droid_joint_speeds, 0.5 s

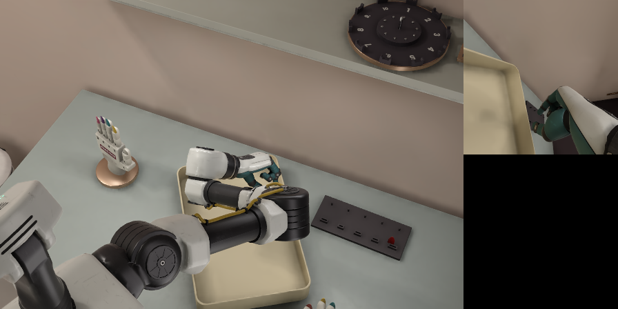R joints -32 64 96 16 -101 96, 152 -665 933, -55 -21 -81, 3 -97 23, 7, tips 15 31 125, 15 62 125, 6 44 74, -10 40 66, -22 39 59. Torso joints 446. Base. Camera -495 101 2290, 45 -44 -78, -71 -71 -1

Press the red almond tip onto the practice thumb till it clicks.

[-0.52, 0.25, -0.40, 0.44, 0.43, 0.05, 0.93, 0.000, 0.000, 0.000, 0.000, 0.000, 0.000, 0.000, 0.000, 0.000, 0.000, 0.000, 0.000, 0.000, 0.000, 0.000, 0.000, 0.000, 0.000, 0.000]
